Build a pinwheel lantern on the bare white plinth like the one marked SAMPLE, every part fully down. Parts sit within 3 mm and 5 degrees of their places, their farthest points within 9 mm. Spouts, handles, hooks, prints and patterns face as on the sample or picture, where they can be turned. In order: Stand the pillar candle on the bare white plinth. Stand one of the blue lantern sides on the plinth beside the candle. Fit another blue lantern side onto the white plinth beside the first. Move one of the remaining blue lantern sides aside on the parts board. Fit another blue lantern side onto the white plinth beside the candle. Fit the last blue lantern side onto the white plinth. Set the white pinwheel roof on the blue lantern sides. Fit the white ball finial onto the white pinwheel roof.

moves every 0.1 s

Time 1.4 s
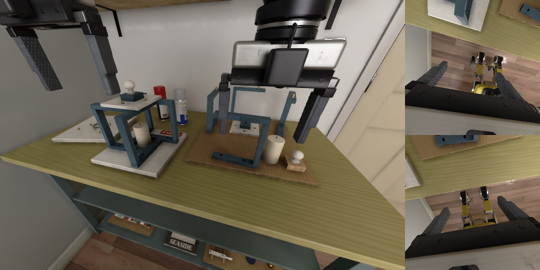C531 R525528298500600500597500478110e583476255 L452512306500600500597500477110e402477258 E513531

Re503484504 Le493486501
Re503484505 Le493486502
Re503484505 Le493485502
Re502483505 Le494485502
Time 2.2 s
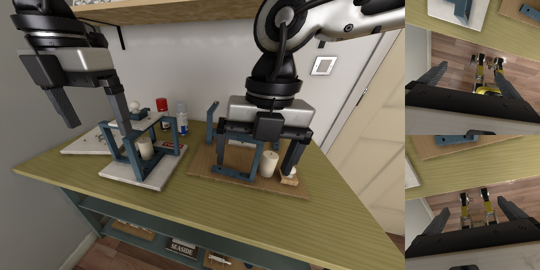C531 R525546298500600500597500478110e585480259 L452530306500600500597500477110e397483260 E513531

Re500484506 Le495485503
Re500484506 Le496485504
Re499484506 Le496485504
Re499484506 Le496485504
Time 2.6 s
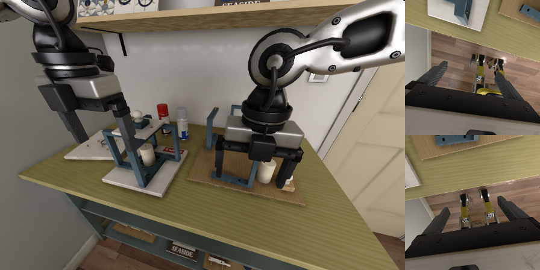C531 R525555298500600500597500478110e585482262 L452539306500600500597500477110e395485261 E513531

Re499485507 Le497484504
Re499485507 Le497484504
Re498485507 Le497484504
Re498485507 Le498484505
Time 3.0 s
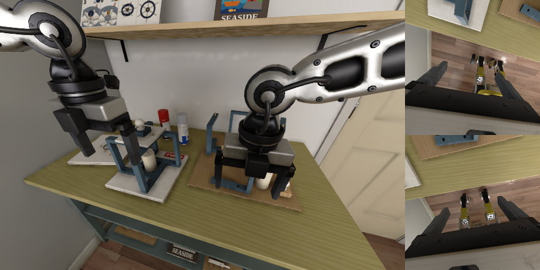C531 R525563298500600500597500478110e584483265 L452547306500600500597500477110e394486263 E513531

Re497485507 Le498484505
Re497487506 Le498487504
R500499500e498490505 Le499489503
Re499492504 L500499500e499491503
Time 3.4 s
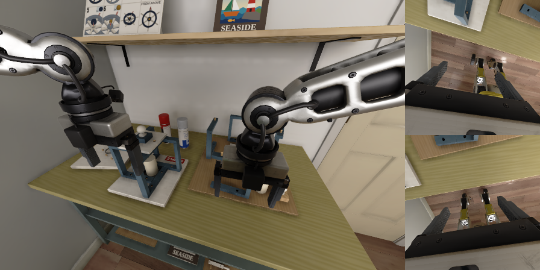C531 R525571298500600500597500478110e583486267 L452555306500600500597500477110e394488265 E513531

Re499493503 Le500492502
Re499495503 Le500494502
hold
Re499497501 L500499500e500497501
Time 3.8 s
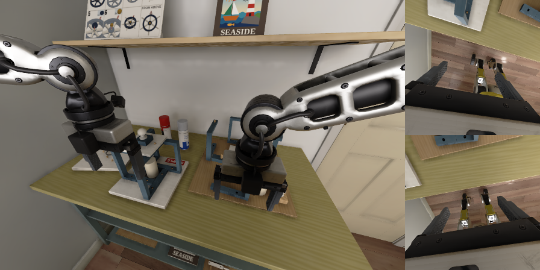C531 R525574298500600500597500478110e583487269 L452557306500600500597500477110e393488266 E513531

hold
hold
hold
hold
R502496503500502500472
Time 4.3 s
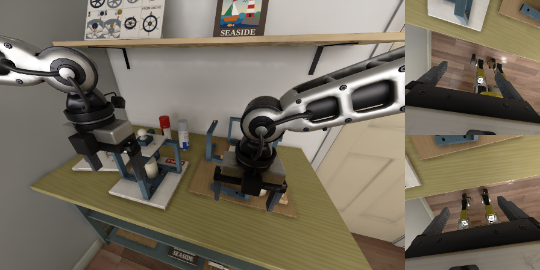C531 R525574298500600500597500477110e582487269 L452558306500600500597500477110e393488266 E513531

R504493506500505500500
R509494512500510500500
R514497519500514500500
R517500524500517500500
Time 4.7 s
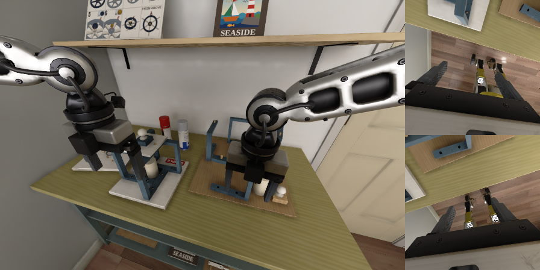C531 R530572304500600500592500462082e584487268 L452558306500600500597500477110e393488266 E513531

R519501525500519500500
R520502526500520500500e502503502
R520503526500520500500
R519503527500519500500
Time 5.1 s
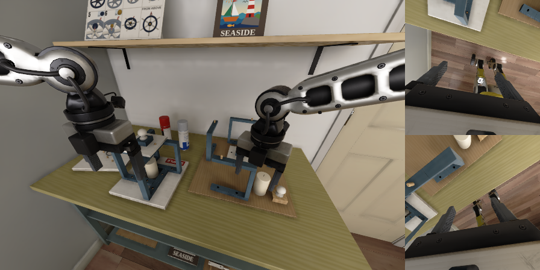C531 R537573314500600500580500440082e585489269 L452558306500600500597500477110e393488266 E513531

R520504527501519500500e507514507
R520505526501520500500e509518508
R520506526500520500500e508520509
R520507526500519499500e504517509
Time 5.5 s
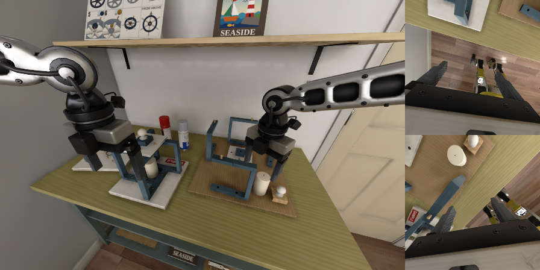C531 R547576327500600500556500417082e588496273 L452558306500600500597500477110e393488266 E513531

R519509525500519499500e501514508
R519511524500519500500e502518509
R519513523500520500500e503521509
R520516522501520500500e500518509
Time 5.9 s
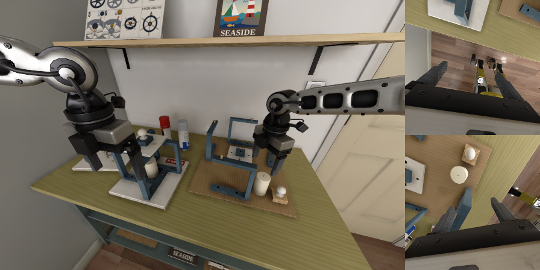C531 R555581337500600499529499404082e589504277 L452558306500600500597500477110e393488266 E513531

R518518521501519500500e499519509
R517521519501519500500e500522509
R517523517500519500500e499523509
R516524515500519500500
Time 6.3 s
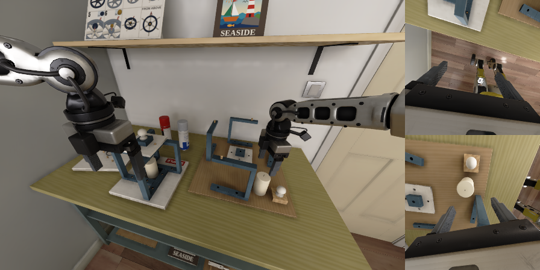C531 R563590345499600499501499400082e589513281 L452558306500600500597500477110e393488266 E513531

R514524513500518499500
R510523510501516499500
R508520508501513500500e500519504
R506516505500508500500e502518501
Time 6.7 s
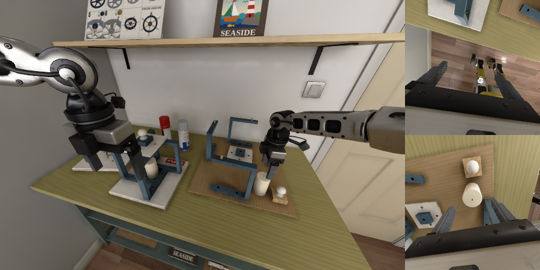C531 R566599349500600500481500402082e587521283 L452558306500600500597500477110e393488266 E513531

R504513502500504500500e500511502
Re500503500
hold
hold
R500500500
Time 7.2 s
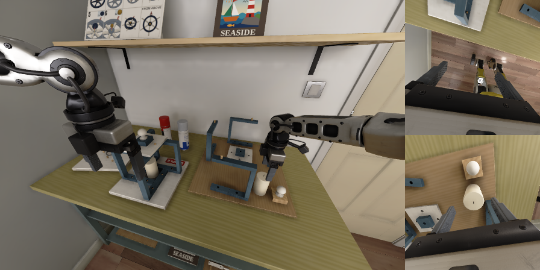C531 R567602349500600500478500403082e587524284 L452558306500600500597500477110e393488266 E513531

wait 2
R499505499
R498512499
R498520499
R498525500
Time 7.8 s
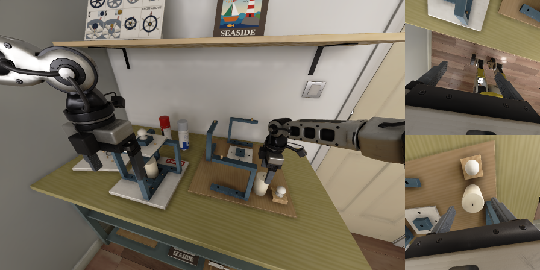C531 R567606349500600500478500403082e587527284 L452558306500600500597500477110e393488266 E513531

R499527499
R499525500
R500519500
R500512500
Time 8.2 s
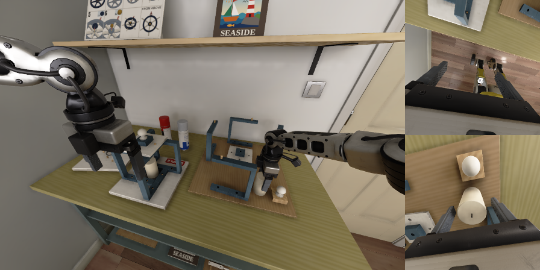C531 R566617349500600500478500403082e585533285 L452558306500600500597500477110e393488266 E513531

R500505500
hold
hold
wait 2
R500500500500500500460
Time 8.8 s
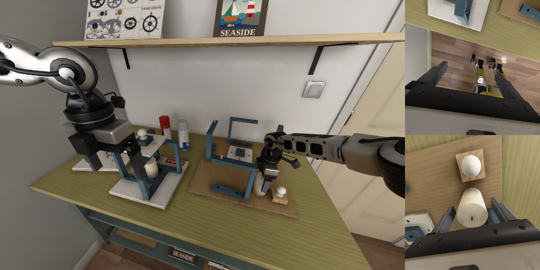C531 R566618349500600500478500403082e585534285 L452558306500600500597500477110e393488266 E513531

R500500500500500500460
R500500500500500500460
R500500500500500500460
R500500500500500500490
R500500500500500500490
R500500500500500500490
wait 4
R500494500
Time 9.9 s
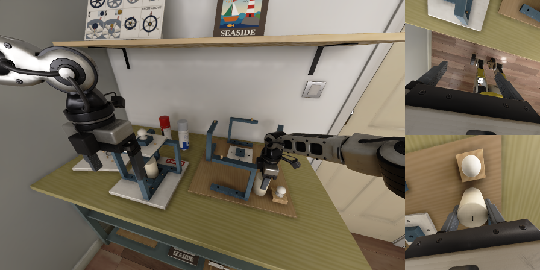C531 R566618349500600500478500403055e585534285 L452558306500600500597500477110e393488266 E513531

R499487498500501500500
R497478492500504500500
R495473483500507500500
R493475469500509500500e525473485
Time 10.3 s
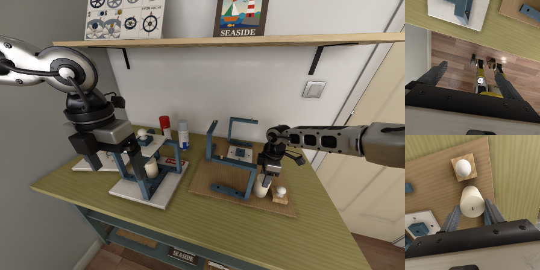C531 R565609344500600501471501404056e589527283 L452558306500600500597500477110e393488266 E513531

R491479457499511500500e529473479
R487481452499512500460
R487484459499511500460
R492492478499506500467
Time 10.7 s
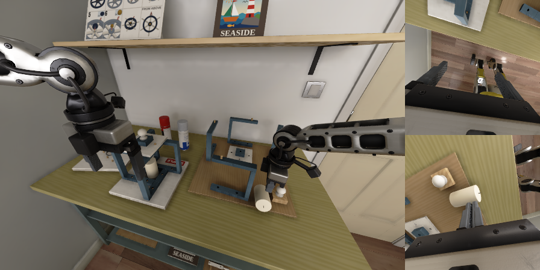C531 R560602327500600500457501410002e599515275 L452558306500600500597500477110e393488266 E513531

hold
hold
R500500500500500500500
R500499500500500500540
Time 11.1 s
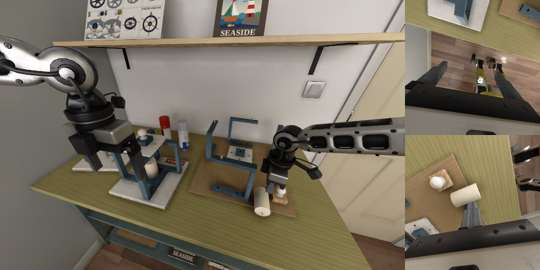C531 R560601326500600500456500410000e599515275 L452558306500600500597500477110e393488266 E513531

R500500500500500500540
R500500500500500500540
R500500500500500500540
R500500500500500500539
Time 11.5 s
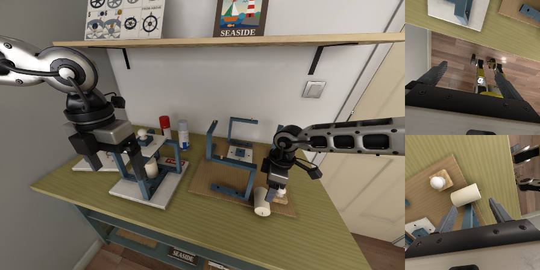C531 R560601326501600500456500410073e599515274 L452558306500600500597500477110e393488266 E513531

hold
hold
hold
R500497500501502501500
R499495499501504502500
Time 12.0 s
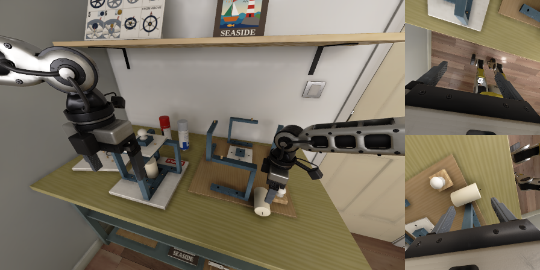C531 R560601326500600500455500411082e600515274 L452558306500600500597500477110e393488266 E513531

R498497498502508504500
R497501498504513506500
R498504497505516507500
R498506497505517507500e515507489
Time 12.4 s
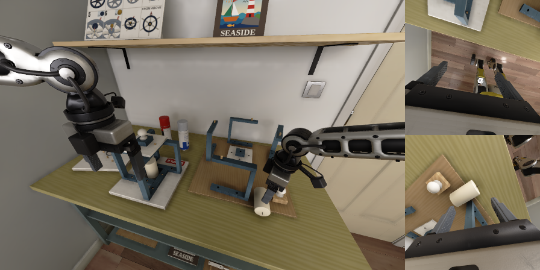C531 R559601325493600506440500420082e604514271 L452558306500600500597500477110e393488266 E513531

R497507496506517507500e516509488
R497508496506517506500e514508489
R497507496506518506500e512507490
R498507496507518505500e512510490
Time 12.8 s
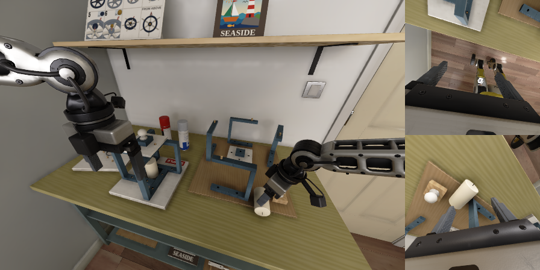C531 R558604323486597519420500441082e609518267 L452558306500600500597500477110e393488266 E513531

R498508496507518505500
R499508496507518505500
R499508495507518504500e506508494
R498508495507518503500e510517492
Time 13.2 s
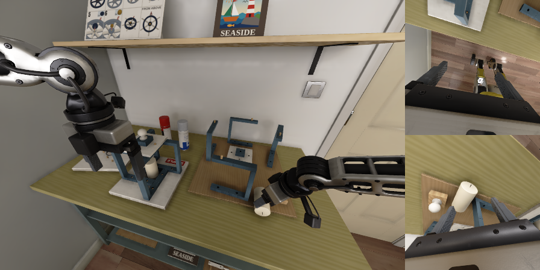C531 R557608321487594533407500463082e613521263 L452558306500600500597500477110e393488266 E513531

R499507496508518502500
R501507496508518502500
R500507496509518502500
R500507496509518501500
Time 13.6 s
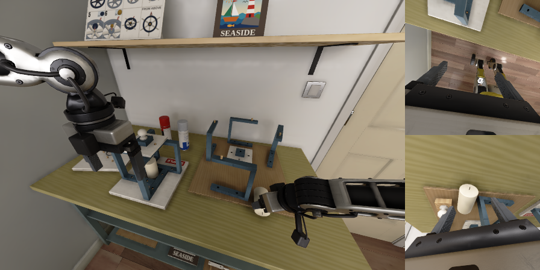C531 R557611319495588547401500489082e616529261 L452558306500600500597500477110e393488266 E513531

R500507497509518500500
R500507497508518500500
R499507497509518500500
R500507498509517499500e490516511
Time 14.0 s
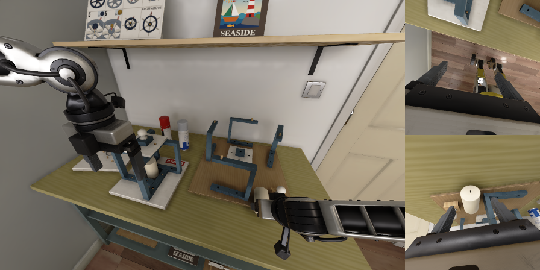C531 R557613318507583556401500512082e614538263 L452558306500600500597500477110e393488266 E513531

R500507499508514499500
R501507501506511499500
R502508502504507499500
R502507504502504499500
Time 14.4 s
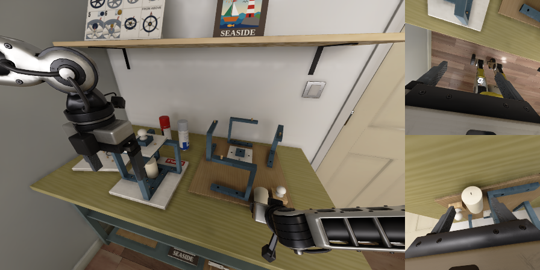C531 R557617318518577561404500529082e610543267 L452558306500600500597500477110e393488266 E513531

R501505502
hold
R500500500
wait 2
R501504503
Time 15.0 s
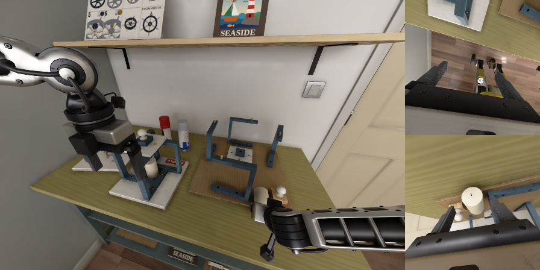C531 R557618319519577561405500530082e610544267 L452558306500600500597500477110e393488266 E513531

R502508507
R503513511
R503517514
R504518515
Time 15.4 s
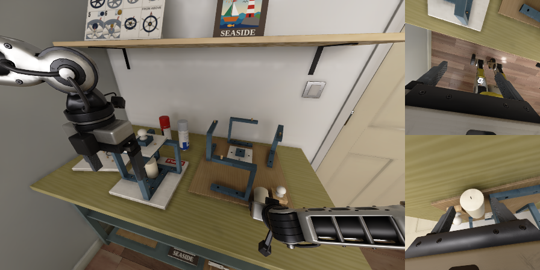C531 R559623323519577561405500530082e608547268 L452558306500600500597500477110e393488266 E513531

R504517513
R503512510
R502508506
R501503503
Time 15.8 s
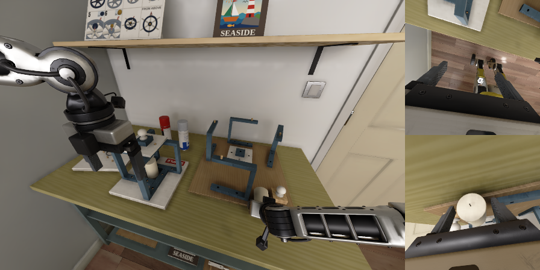C531 R560628327519577561405500530082e606550269 L452558306500600500597500477110e393488266 E513531

R500501501e499498502
Re499497502
hold
hold
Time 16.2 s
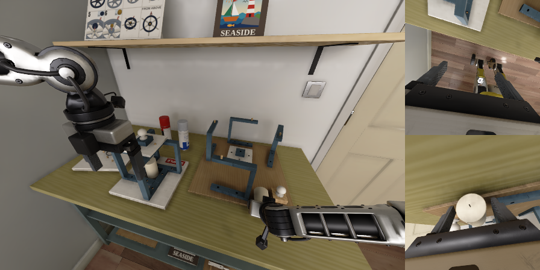C531 R560628328519577561405500530082e606549269 L452558306500600500597500477110e393488266 E513531

hold
R500500500500500500460
R500500500500500500460
R500500500500500500460
R500500500500500500490
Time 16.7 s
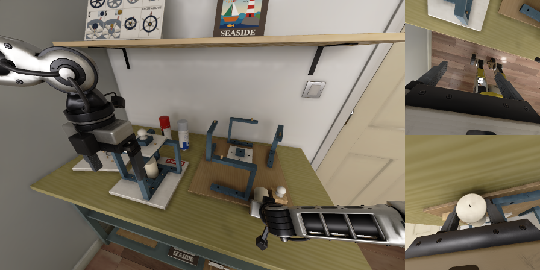C531 R560629328519577561405500530055e606549269 L452558306500600500597500477110e393488266 E513531

R500500500500500500490
R500500500500500500490
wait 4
R500494499
R500487498499500500500
R501478494495499502500
R501472487490498504500
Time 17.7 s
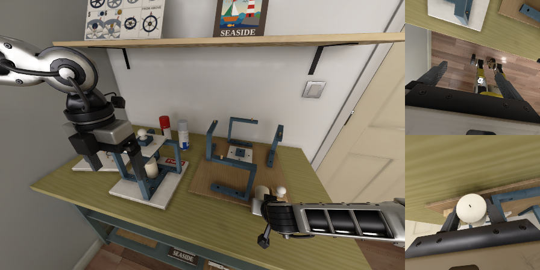C531 R560625327519578560404500530055e608546268 L452558306500600500597500477110e393488266 E513531

R500468481486497504500e513467492
R498467477484496504500
R495465475483496505500
R494464473482496505500
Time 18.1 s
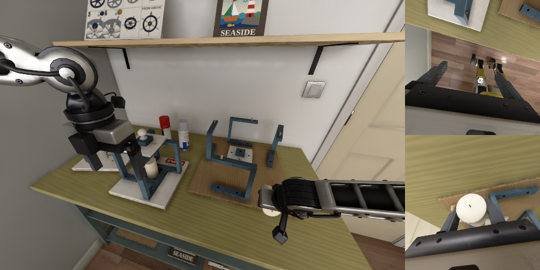C531 R559610317509591540403499524055e613533264 L452558306500600500597500477110e393488266 E513531

R495463473482496505500
R494463473482496504500
R494465474483496504500
R495468476484496504500
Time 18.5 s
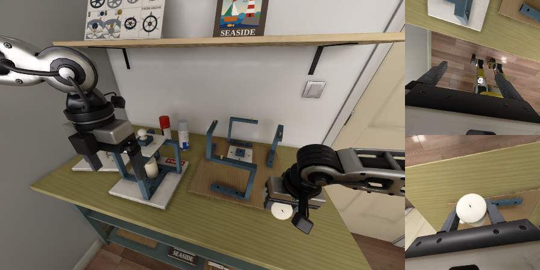C531 R557595306502599515402499519055e616524260 L452558306500600500597500477110e393488266 E513531

R496474481486497503500e500486497
R497480485489498502500
R498487490492499501500
R499492495495499500500
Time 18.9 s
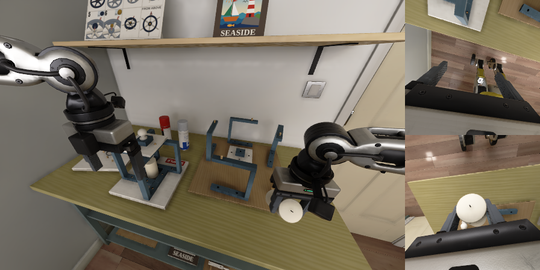C531 R556586299498600499401498516055e616520259 L452558306500600500597500477110e393488266 E513531

R500496498
hold
hold
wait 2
B500500502
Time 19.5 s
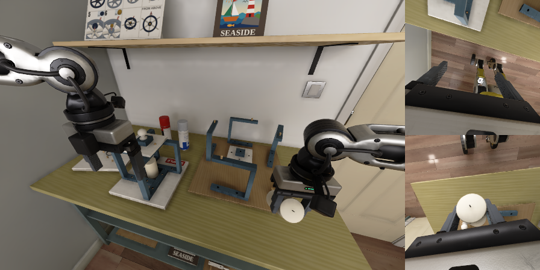C531 R556585298498600497401499515055e615519260 L452558306500600500597500477110e393488266 E513531

B500500507
B500500515
B500500524
R499499500 B500500532
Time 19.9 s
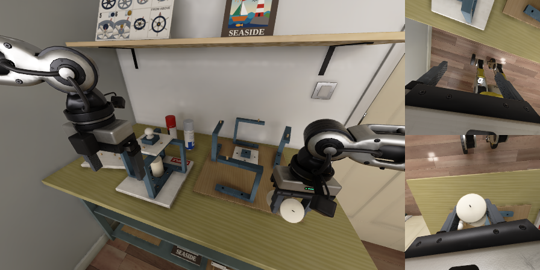C531 R556585298498600497401499515055e616519258 L452558306500600500597500477110e394488268 E513531

L499500500 B500500539
B500500546
R499500501 B500500553
L499500499 B500500559
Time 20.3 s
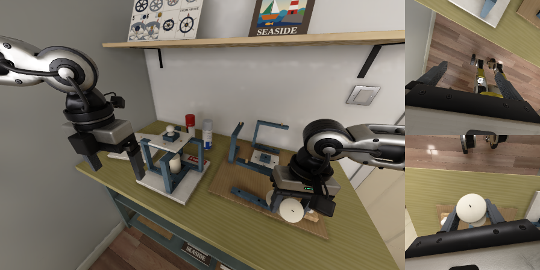C531 R555585299498600497401499515055e616519257 L452558306500600500597500477110e394488269 E513531

B500500564
B500500570
B500500574
B500500578
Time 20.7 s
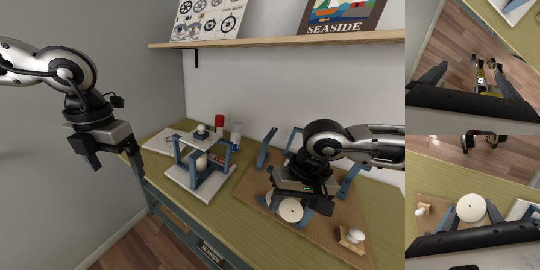C531 R555585299498600497401499515055e616519257 L452558306500600500597500477110e394489269 E513531

B500500581
B500500583
B500500584
B500500584
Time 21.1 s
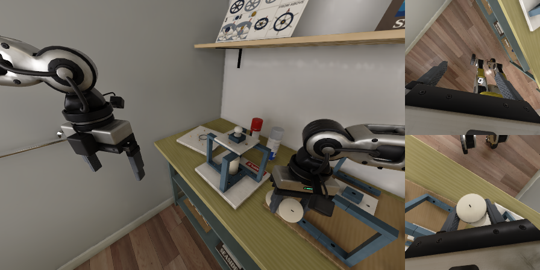C531 R555585299498600497401499515055e616519256 L452558306500600500597500477110e395489269 E513531

B500500584
B500500583
B500500582
B500500579
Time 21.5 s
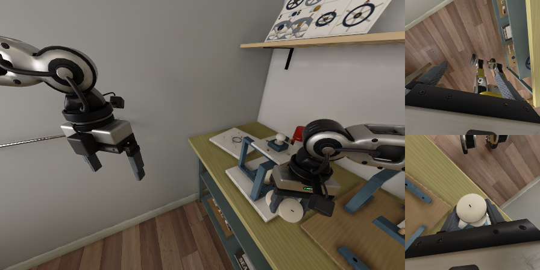C531 R555585299498600497401499515055e616519256 L452558306500600500597500477110e394489269 E513531

B500500576
B500500571
B500500566
B500500561
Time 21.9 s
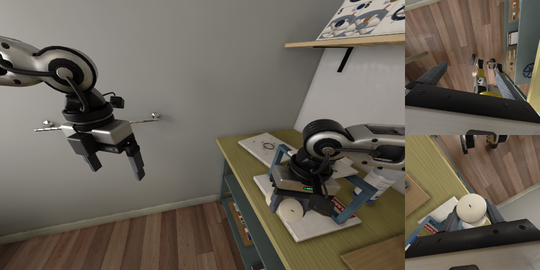C531 R555585299498600497401499515055e616519257 L452558306500600500597500477110e394489268 E513531

B500500555
B500500548
B500500541
L501500500 B500500534
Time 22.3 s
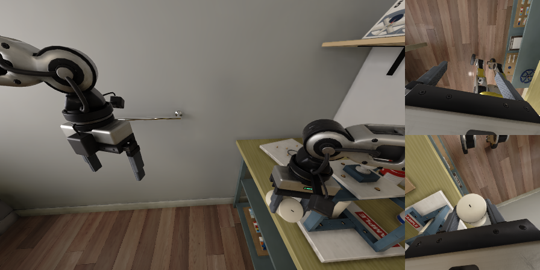C531 R555585299498600497401499515055e616519259 L452558306500600500597500477110e394489267 E513531

B500500527
R501499499 B500500519
B500500510
L501500500 B502500503
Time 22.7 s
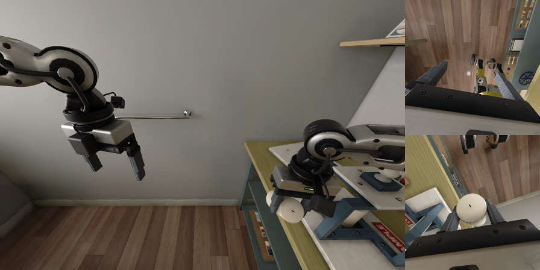C531 R556585298498600497401499515055e615519260 L452558306500600500597500477110e393489266 E513531

B510500500
B522500499
B534500500
L500501503 B545500500
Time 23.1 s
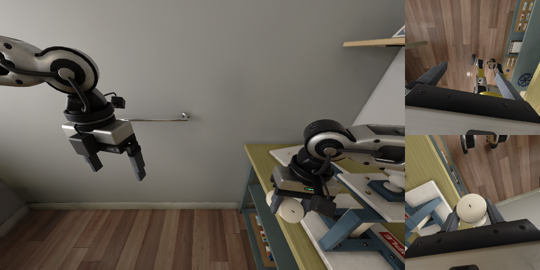C531 R556585298498600497401499515055e615519260 L452558306500600500597500477110e393488267 E513531

B553500500
B560500500
B564500500
B566500500
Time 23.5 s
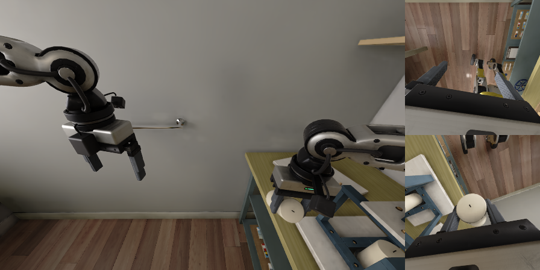C531 R556585298498600497401499515055e615519260 L452558306500600500597500477110e393488266 E513531

B565500500
B562500501
B557500501
B549500500
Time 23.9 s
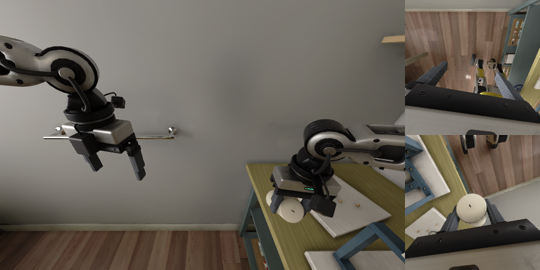C531 R555585298498600497401499515055e615519257 L452558306500600500597500477110e393488263 E513531

B540500500
B529500500
B517500500
B506500501
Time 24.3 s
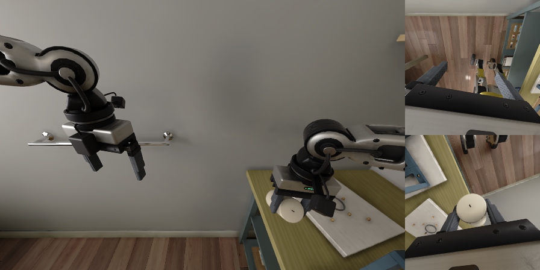C531 R555585298498600496401499515055e615519259 L452558306500600500597500477110e393488266 E513531

B500500510
B499500525
L499500500 B500500541
B501500553
